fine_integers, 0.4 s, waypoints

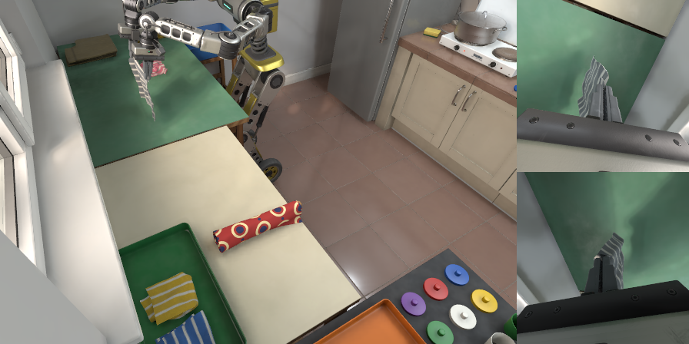R 593 49 244, 27 1 -96, -96 -3 -27, 2. L 586 256 243, 27 0 -96, 96 3 27, 3. Base. Camera 765 1511 919, -33 -61 -72, -88 48 0
59287,4897,24394,-20967,20413,-2819,231,58628,25635,24292,20406,21061,2858,281,0,0,0

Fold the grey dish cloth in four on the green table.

57067,4769,21683,-21068,20507,-2689,523,56382,25594,21632,20502,21147,2747,547,-7,-2,-1
